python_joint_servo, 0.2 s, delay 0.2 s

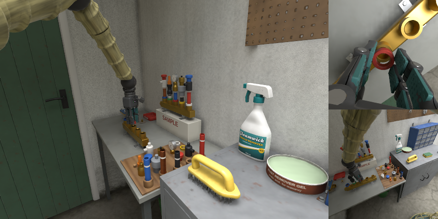R joints 119 -14 -3 77 12 -42 104, 879 -89 113, 0 -1 -100, -97 22 0, 33. Torso joints 727. Camera 16 -543 449, 92 27 -28, 27 -96 -4
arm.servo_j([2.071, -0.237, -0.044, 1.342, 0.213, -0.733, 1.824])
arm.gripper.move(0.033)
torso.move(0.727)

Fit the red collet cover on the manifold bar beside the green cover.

arm.servo_j([2.046, -0.237, -0.048, 1.330, 0.215, -0.722, 1.823])
arm.gripper.move(0.023)
